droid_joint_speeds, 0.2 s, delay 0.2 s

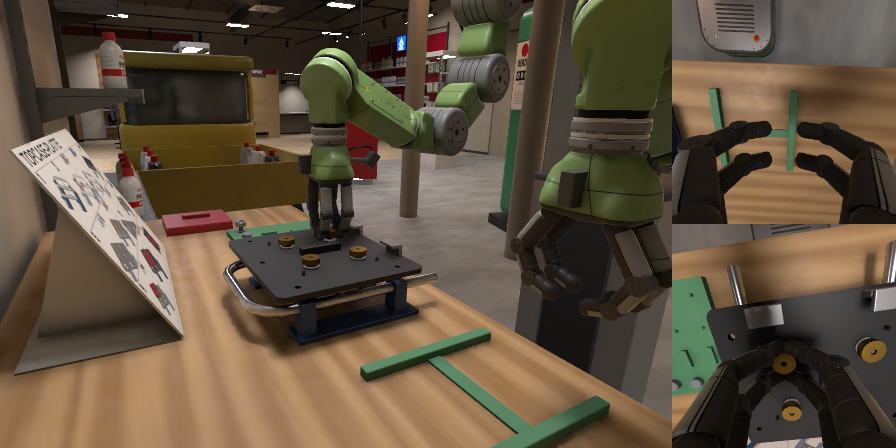R joints -13 1 38 75 117 151 46, 503 -100 86, 0 0 -100, 11 99 0, 0, tips 19 -5 146, 18 5 146, -18 5 146, -18 -5 146. L joints 18 -20 61 76 70 -159 -38, 433 311 112, 0 0 -100, -1 100 0, 24, tips 18 20 131, 18 -20 131, -18 -20 131, -18 20 130. Torso joints 797. Base. Camera 818 536 302, -44 -85 -28, -89 46 0

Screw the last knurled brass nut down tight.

[0.00, 0.13, -0.26, 0.18, -0.12, 0.13, 2.09, 1.00, 0.000, 0.000, 0.000, 0.000, 0.000, 0.000, 0.000, 0.000, 0.000, 0.000, 0.000, 0.000, 0.00, 0.01, -0.03, 0.02, -0.01, 0.01, -0.01, 0.81, 0.000, 0.000, 0.000, 0.000, 0.000, 0.000, 0.000, 0.000, 0.000, 0.000, 0.000, 0.000, 0.005, 0.000, 0.000, 0.00]
